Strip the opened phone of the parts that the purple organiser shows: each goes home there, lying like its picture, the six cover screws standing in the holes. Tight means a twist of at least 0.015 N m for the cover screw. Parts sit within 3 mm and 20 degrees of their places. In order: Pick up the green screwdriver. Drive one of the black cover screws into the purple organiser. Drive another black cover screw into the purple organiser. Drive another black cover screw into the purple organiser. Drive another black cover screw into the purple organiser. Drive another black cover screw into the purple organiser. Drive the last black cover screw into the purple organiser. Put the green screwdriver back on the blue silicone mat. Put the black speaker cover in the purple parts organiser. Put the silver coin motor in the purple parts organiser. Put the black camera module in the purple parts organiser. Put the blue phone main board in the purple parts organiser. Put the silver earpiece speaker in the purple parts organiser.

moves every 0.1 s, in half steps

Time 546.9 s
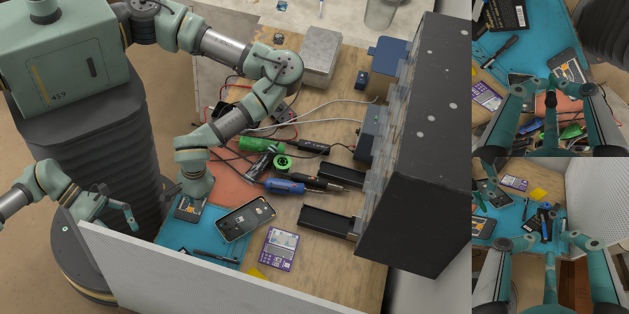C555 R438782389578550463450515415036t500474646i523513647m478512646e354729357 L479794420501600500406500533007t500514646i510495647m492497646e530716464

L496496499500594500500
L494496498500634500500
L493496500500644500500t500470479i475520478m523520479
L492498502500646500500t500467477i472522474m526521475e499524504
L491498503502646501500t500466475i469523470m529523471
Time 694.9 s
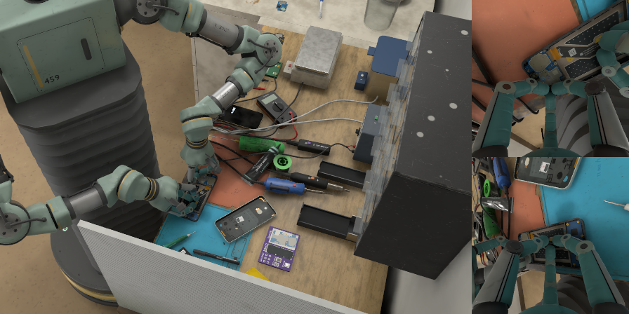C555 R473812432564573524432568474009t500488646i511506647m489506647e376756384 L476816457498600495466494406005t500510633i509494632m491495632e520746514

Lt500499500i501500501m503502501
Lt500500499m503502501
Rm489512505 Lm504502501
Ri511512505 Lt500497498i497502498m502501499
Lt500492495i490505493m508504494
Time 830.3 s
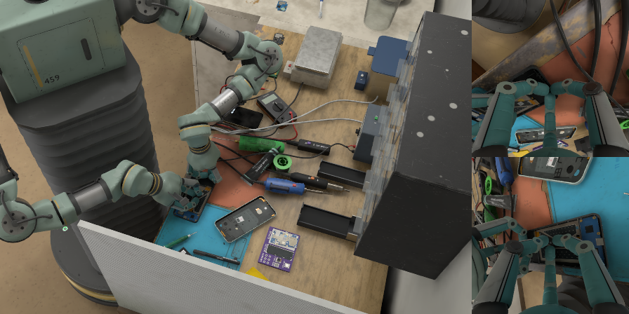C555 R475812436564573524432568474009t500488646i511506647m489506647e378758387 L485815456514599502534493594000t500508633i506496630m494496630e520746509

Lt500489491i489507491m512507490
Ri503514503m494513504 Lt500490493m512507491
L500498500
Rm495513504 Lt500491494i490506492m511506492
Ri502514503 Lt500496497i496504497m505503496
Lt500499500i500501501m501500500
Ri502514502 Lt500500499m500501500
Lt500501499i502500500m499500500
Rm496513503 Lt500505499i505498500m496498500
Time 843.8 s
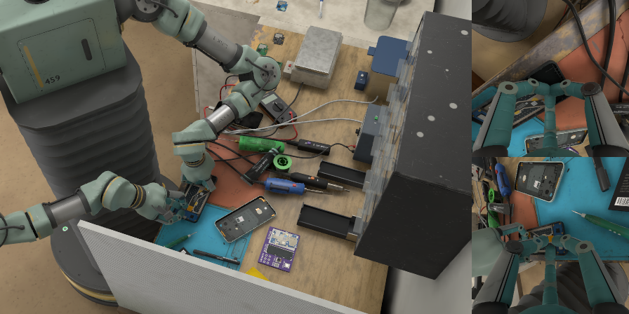C555 R467803421563574524431567473008t500488646i510506646m490506646e369748374 L481815450512598513537483592000t500506632i508495633m493495633e518749496

R499496502 L507486507502554511500t500511500i506496500m493496499
L507490507503566514500t500508500
L507494507503572514500
L506494509503574514500i501500500
R497498501 L505496508503574514500
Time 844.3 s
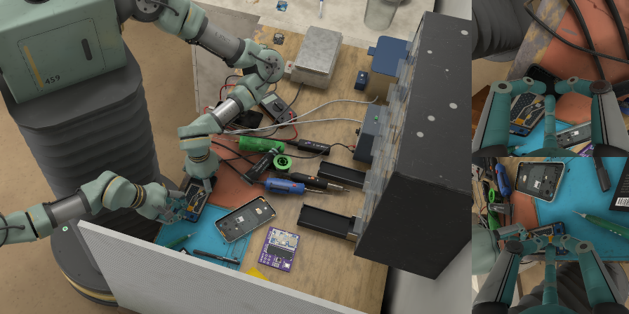C555 R467803421563574524431567473008t500488646i510506646m490506646e369747374 L483814452508599511575487565017t500517632i513492633m486491632e521746500

L505496508503574514500t500499500m501501500
L507496507503574514500
L507498507502566511500
L506502506502548508500
L499504504501526506500
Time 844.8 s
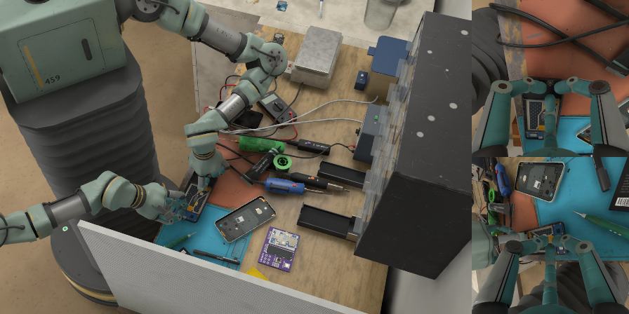C555 R467803421563574524431567473008t500488646i510506646m490506646e369747374 L484814453504599510598494521015t500516632i513492632m487492632e523743503

Le495506504
hold
L497498501
hold
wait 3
L496496499
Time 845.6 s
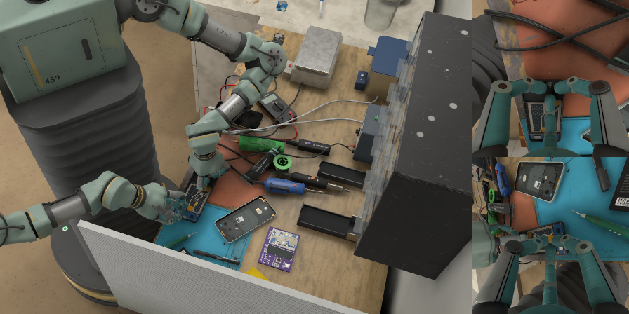C555 R467803421562574524431567473008t500488646i510506646m490506646e369747375 L485814453503599510598495517015t500516632i513492632m487492632e522744504

hold
hold
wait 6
L499500502
L499504502
L499506502
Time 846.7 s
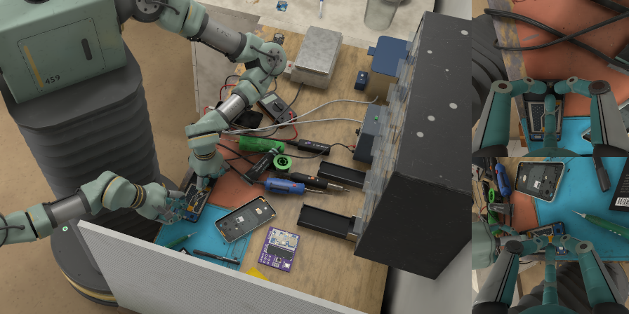C555 R467803421563574524431567473008t500488646i510506646m490506646e369747374 L484815453503599510598495517015t500516632i513492632m487492632e522744504

L497506501
hold
L497502501
hold
hold
Lt500500501
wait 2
L497500501
Li501500501
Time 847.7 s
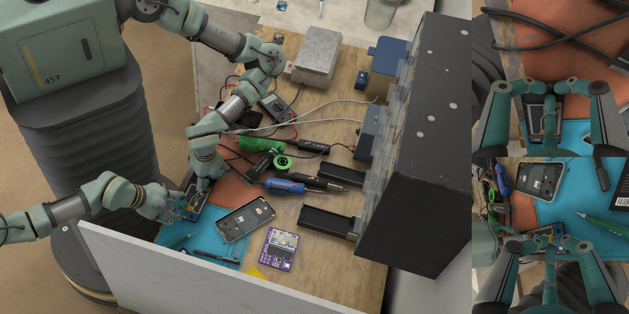C555 R467803421563574524431567473008t500488646i510506646m490506646e369747374 L484816453503599510598495517014t500515632i513492632m487492632e522745504

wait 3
L497498501
hold
Lt500501501
hold
L496500499t500501501i501500501
hold
Lt500501502
hold
hold
Lt500495500i495502500m504503500
hold
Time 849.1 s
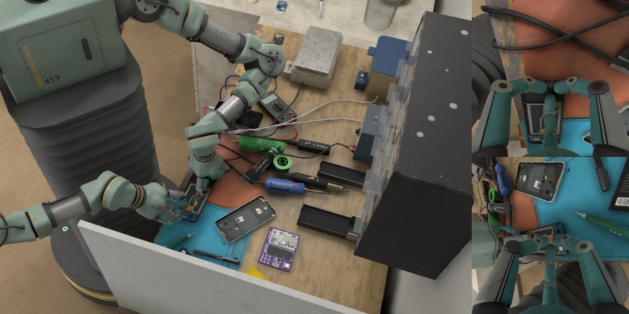C555 R467803421563574524431567473008t500488646i510506646m490506646e369747374 L484816453504599510598495517013t500514633i513493633m488492632e522745504

Lt500495500
Lt500500499i500500499m504502500
Li500500499m504502500
Lt500501499m504502500
Lm504502500
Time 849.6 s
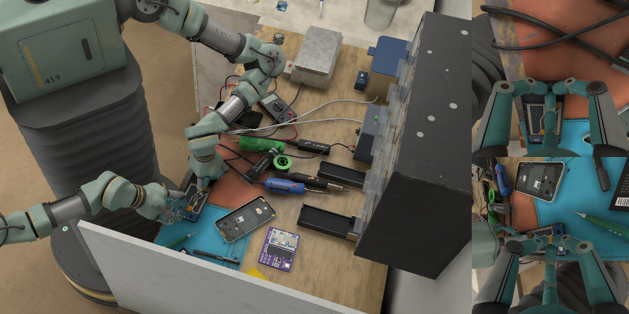C555 R467803421563574524431567473008t500488646i510506646m490506646e369747374 L484816453503599510598495517006t500513632i511493632m493496632e521745504

Lt500498499i497502498m502501498
Lt500495498i494504496m504503496
Lt500493496i491505494m506504493
Li491506494m505503495
Lt500493496
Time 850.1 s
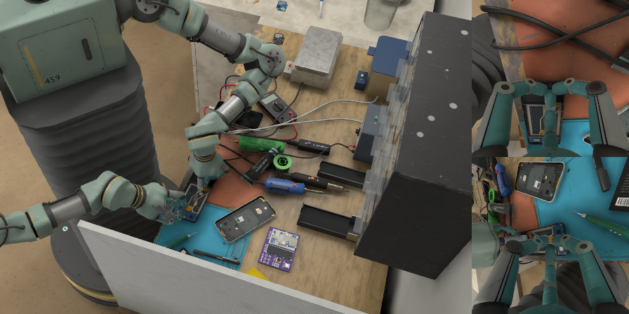C555 R467803421563574524431567473008t500488646i510506646m490506646e369747374 L484816453503599510598495517002t500512632i510492632m498498629e521745504

Li492508494m504502497
hold
hold
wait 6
L497496501
L497494501i493509494
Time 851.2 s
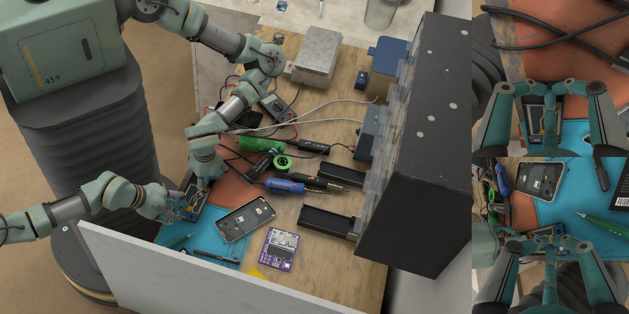C555 R467803421563574524431567473008t500488646i510506646m490506646e369747374 L484816453503599510598495517002t500512632i510492632m498498629e521745504

L497492501
L497490501
L498490499
L498488499
L498486499
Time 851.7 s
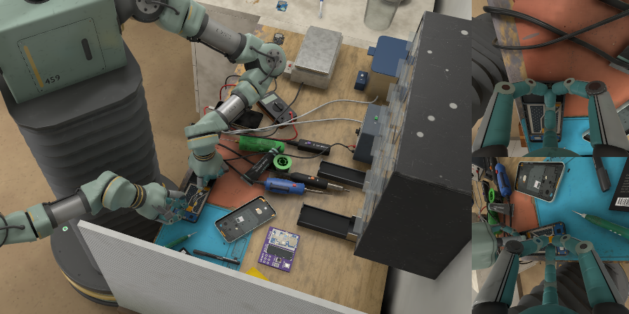C555 R467803421563574524431567473008t500488646i510506646m490506646e369747374 L484815453503599510598495517002t500512632i510492633m498498629e522744503

L497484501
L497484501
L497488501i493510493
hold
hold
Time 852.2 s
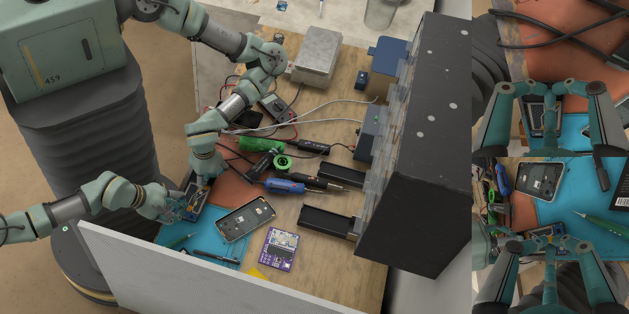C555 R467803421563574524431567473008t500488646i510506646m490506646e369747374 L484813453503599510598495517002t500512632i510492633m498498629e523743503

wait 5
L497496501
R500498507 L497498501
R504502519500502500500 L497502501i494511493
R508504532 L497506501
R511506538 L499508502
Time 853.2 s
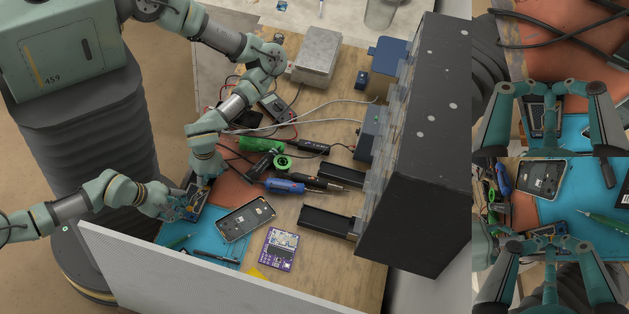C555 R468804423563574524430567474008t500488646i510506646m490506646e370749376 L484813453503599510598495517002t500512632i510492633m498498629e522744503

R511508538500502500500 L499508502
R508512532 L499508502
R505516522 L497506501
R501520513501502498500 L497504501
R498520506 L497502501
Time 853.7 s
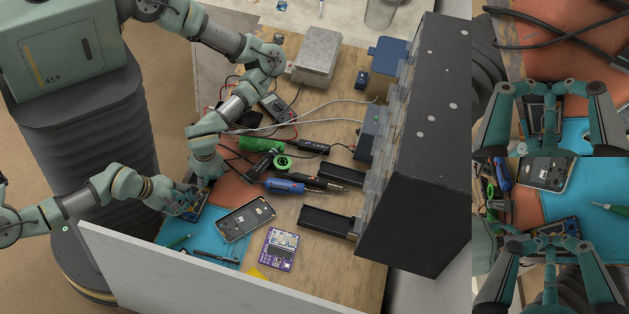C555 R470807429563574523430567474008t500488646i510506646m490506646e373753380 L484815453503599510598495517002t500512632i510492633m498499629e522745503

R499522502
R497520501 L497500501
R499516502
R497514501
R497512501
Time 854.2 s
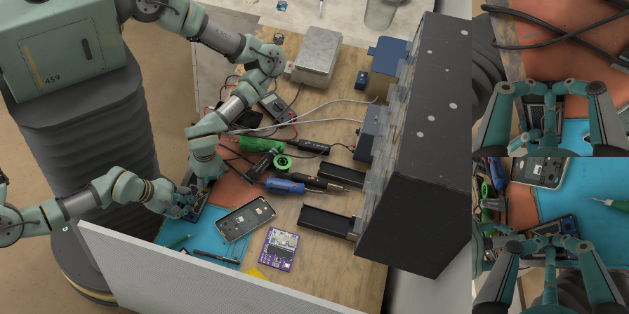C555 R470812429563574523430567475008t500488646i510506646m490506646e373755382 L484816453503599510598495517002t500512632i510492633m498499629e522745503

R497512501
R497510501
R497512501
R497514501i501502501m499502501
R497516501i501504502m499504502 L499498502
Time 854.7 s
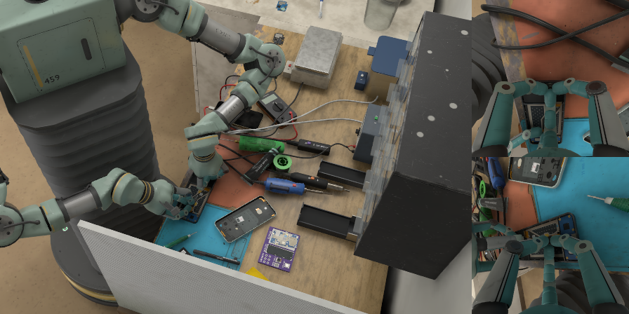C555 R470813429563574523430567475005t500488646i510503645m490503645e373756383 L484816453503599510598495517002t500512633i510493633m498499629e521745503

hold
Ri502506503m498507503
Ri503508503m497508503
Ri504509503m497509503
Ri505510504m497510503
Ri505511504m497511503
Ri505512504m496512503
Ri506512504m496513503
Ri506513505m496514504
Ri507513505m496514504
Ri507513505m496514504 Lt500491494i492513491m506504495
Ri508513505m496515504 L499496502t500490493i492513490m506504494
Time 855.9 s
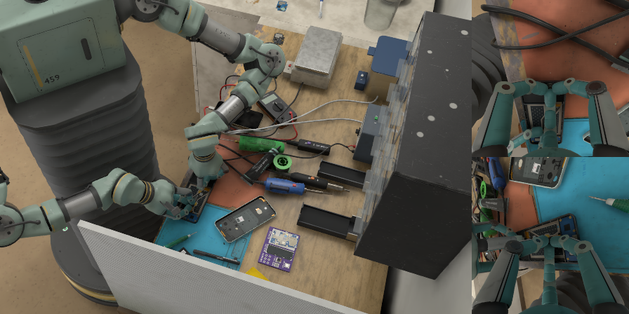C555 R471813430564573523431568475004t500488646i508504645m491503646e373756383 L484816453503599510598495517002t500512633i510493633m498499629e522745503

Ri508514505m495515504 Li491514490
Ri509514505m495515504 L499494502
Rm495516504 L499494502
Ri509514505m494516504 L499492502
Ri510515506m494516504
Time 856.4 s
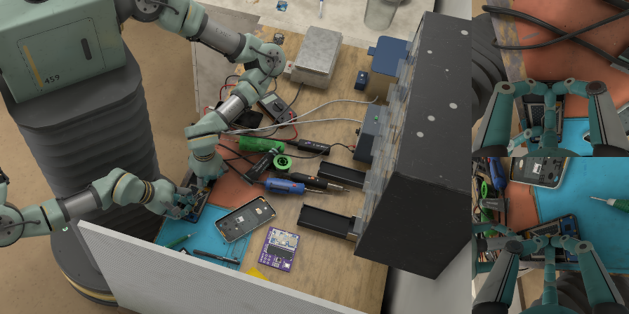C555 R471813430564573523431568475005t500488646i509505645m491504646e373756383 L484815453503599510598495517001t500512633i510493633m499499629e522745503

Rm494516504
Rm493517504
Ri511515506
hold
Ri512515506m492517504
R491518499498500503500
Ri513515507m492517505
hold
Ri514515507m491517505
Rm491517505
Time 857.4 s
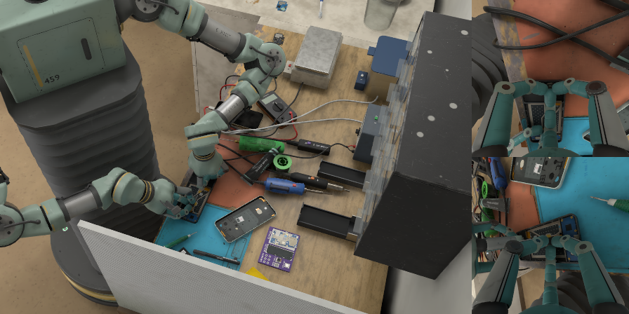C555 R471812430564573523431568475006t500488646i509506646m491506646e373756383 L484815453503599510598495517001t500512633i510493633m499499629e522744503

hold
Ri514516506 L498494499
L498492499
Rm490517505 L498488499i492514490
Ri515516506 L499486502
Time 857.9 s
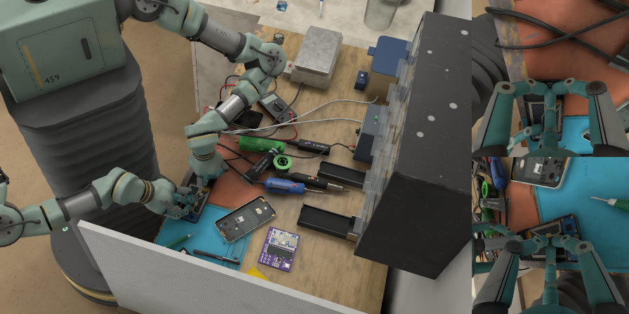C555 R471812430564573523431568475007t500488646i509506646m491506646e373756383 L484814453503599510598495517001t500512633i510493633m499499629e522744503

L500484500
Rm489517506 L500484500
L498488499500502500500
Ri516516507
Rm488517506
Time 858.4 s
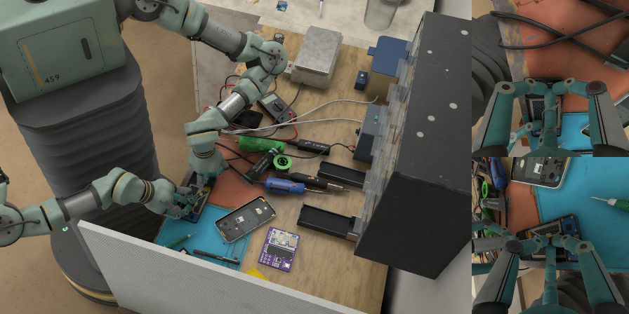C555 R471812430564573523431568475007t500488646i510506646m491506646e373756383 L484812453503599510599495516001t500512633i510493633m499499629e523743503

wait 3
Rm487517506
Ri516516506
hold
hold
R494518498i517516506m486517506 L510484495
R494514498 L522468488
R494512498i517516506 L545460474
R492510497i516516506 L560462463
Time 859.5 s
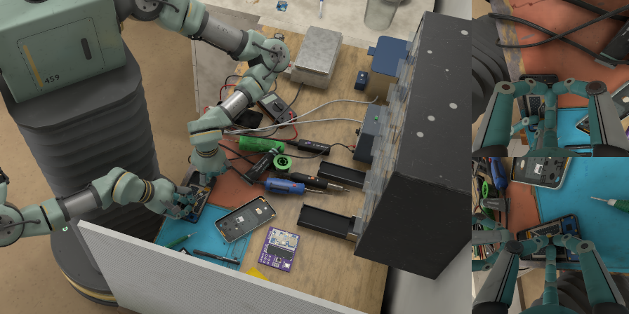C555 R471812430564573523431568475010t500488646i512507647m490507647e373756383 L487808451503599510599495516001t500512633i510493633m499499629e525740502

R492508497i514515506m486515506 L576472449
R492506497i513514506 L582478439
R494504498i511513505 L583484427
R494504498m489512504e498504503 L577490419498502499500
R495502497i508511504m491511504 L567492408498504499500e491510437
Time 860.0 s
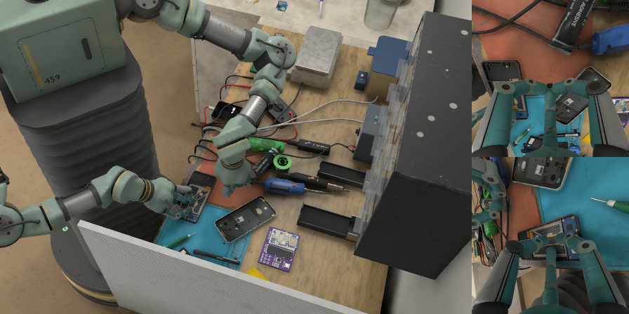C555 R471811430564573523431568475016t500488646i516509649m486510649e373755382 L503804440503599510599495516001t500512633i510493633m499499629e527735496

R494498498i506509503m492509503 L558496404498506499500
R494490498i505508503m494508503 L552496398500506500500
R492482497i504507501m495506502 L548498397501506498500
R492476495i502504500m497503501 L548498397499506497500
R489472491i500501499m500501500 L548498397499506497500
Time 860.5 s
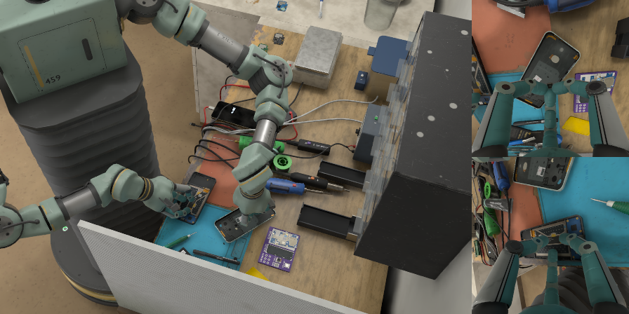C555 R470809429563574523430567475025t500488646i518516651m481516651e372755381 L516804416503599510599495512001t500512633i510493633m499499629e524737479

R484472487i495494497m506492497 L548498397498506499500
R479476484i493491496m508491496 L546498399498506499500
R476480482m507491496 L545502405
R474484478i496495498 L541508415498504499500
R475484476 L533516431
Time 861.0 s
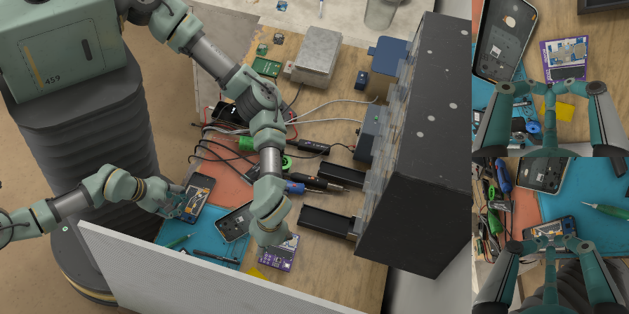C555 R466804426563574523430567475010t500488646i512508647m489507647e369751377 L526805395504599510600496508001t500512633i510493633m499499629e515736459

R474486478 L524522444
R481488485i499499500 L518528457
L515530467
L510526480
L504520493499500497500
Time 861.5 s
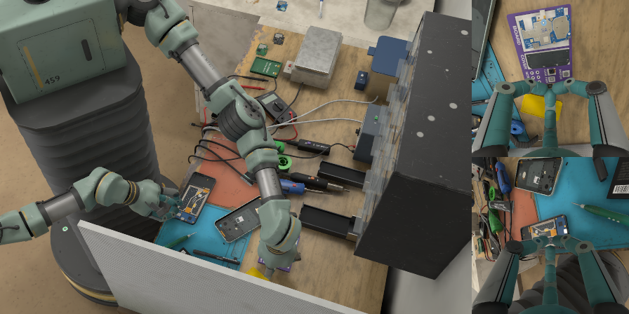C555 R463803423563574523430567475009t500488646i510506647m489506647e366749375 L531811385504599510600496507001t500512633i510493633m499499629e505734444

L499512502
hold
hold
hold
Lt499490493i493514491
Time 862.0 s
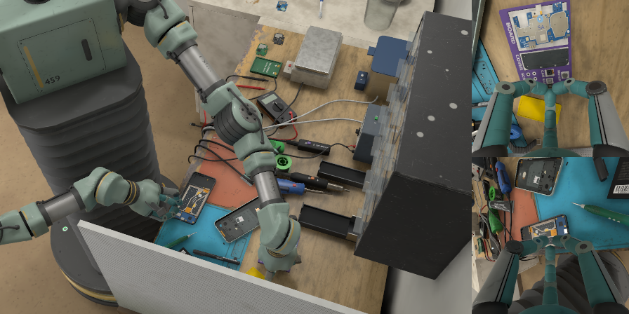C555 R463803423563574523430567475008t500488646i510506647m489506647e366749375 L531813384504599510600495507001t500512633i510493633m499499629e504735442

hold
hold
L496494507
hold
hold
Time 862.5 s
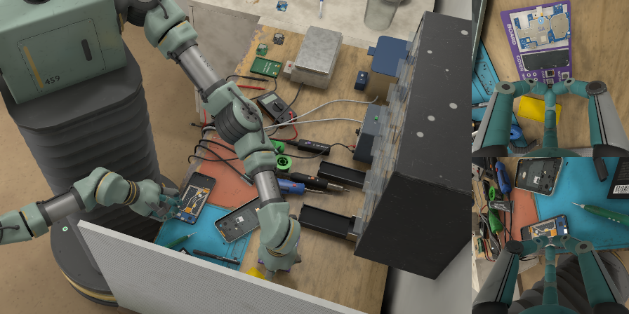C555 R463803423563574523430567475008t500488646i510506647m489506647e366749375 L531813385505599510600495507001t500512633i510493633m499499629e504735443

hold
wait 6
L496500502
L496506502
L496508502
L495506504
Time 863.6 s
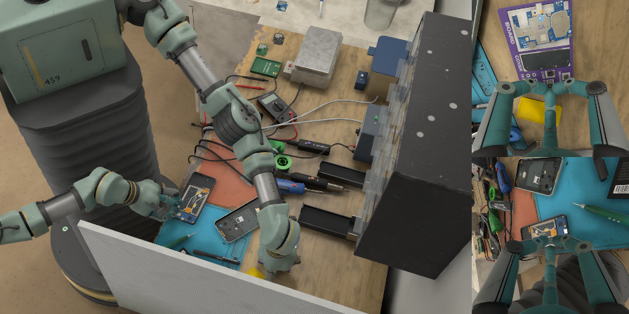C555 R463803423563574523430567475008t500488646i510506647m489506647e366749375 L531815385504599510600495507001t500512633i510493633m499499629e503735442

L497504505
L497504505
hold
L498500503
hold
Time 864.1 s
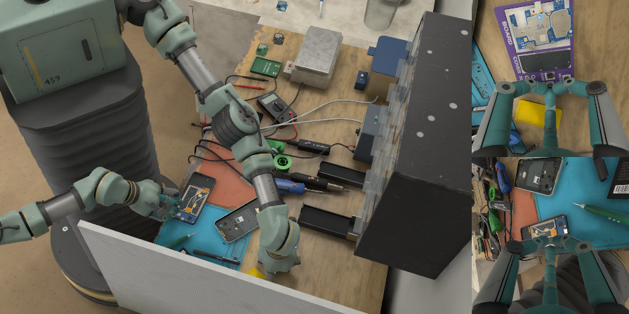C555 R463803423563574523430567475008t500488646i510506647m489506647e366749375 L531816385504599510600495507001t500512633i510493633m499499629e502735441

hold
L495496504
hold
hold
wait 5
Lt499492495i493510493m505503496
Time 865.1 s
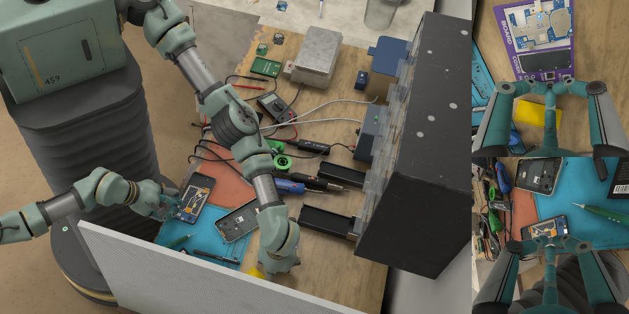C555 R463803423563574523430567475008t500488646i510506647m489506647e366749375 L531816385504599510600495507001t500512633i510493633m499499629e502735441

Lt500497498i498505497m502501498
L495494504t500501500i501500500m499500500
Lt500502500i502499500m498499500
Lt500504500i503498500m497498500
L497494505t500502500i501499500m492495501
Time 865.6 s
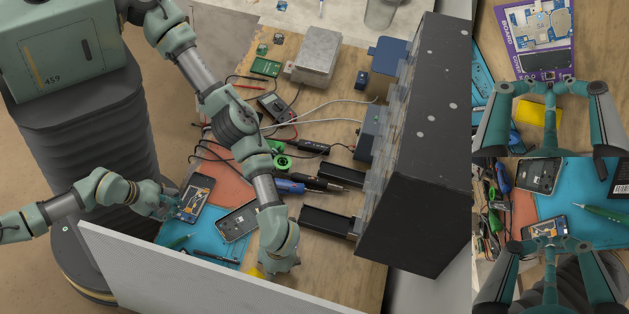C555 R463803423563574523430567475008t500488646i510506647m489506647e366749375 L531816385504599510600495507005t500514633i512492633m497498629e502735441

Lm492495503
Lt500499500i500501500m493496503
Lm496498502
Lm497499501
hold
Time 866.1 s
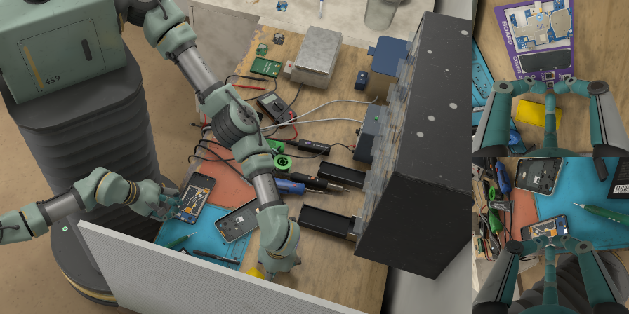C555 R463803423563574523430567475008t500488646i510506647m489506647e366749375 L531816385504599510600495507013t500514633i513493633m488493632e502735441

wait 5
L495492504
L495488504
L497484505
L497480505
L497474505
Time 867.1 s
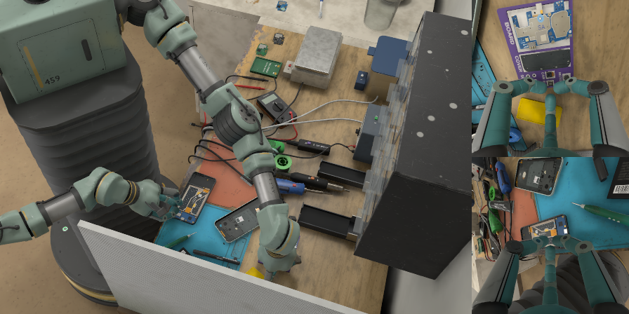C555 R463803423563574523430567475008t500488646i510506647m489506647e366749375 L531815385504599510600495507013t500514633i513493633m487493632e503735443

L496470502
L498464503
L498462503
L498470503
hold
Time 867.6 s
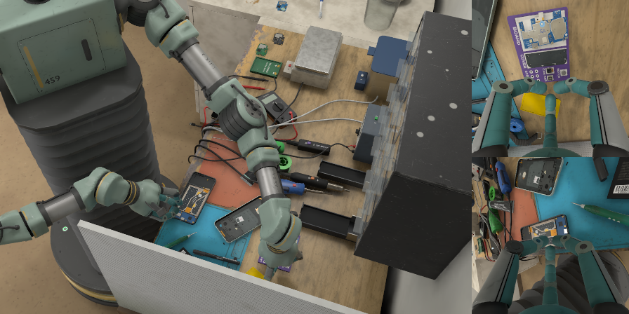C555 R463803423563574523430567475008t500488646i510506647m489506647e366749375 L531808385505599509600495507013t500514633i513493633m487493632e507734445

hold
hold
hold
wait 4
R493482500t500496501i503502500m497502500 L493474507493500496500t500503500i503499500m497498500
R485468497t500488501i511506500m490506500 L489452514486500489500t500512500i510494500m490494500
